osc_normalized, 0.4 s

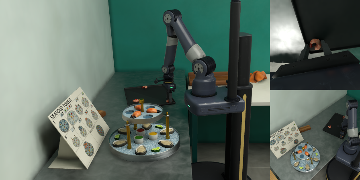R 243 -201 27, 0 0 -100, 14 -99 0, 44. Base. Camera 588 1719 761, -6 -95 -32, -99 8 -7

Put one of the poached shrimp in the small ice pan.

[0.005, 0.007, 0.096, 0.000, 0.000, 0.000, 0.29, 0.000, 0.000, 0.000]
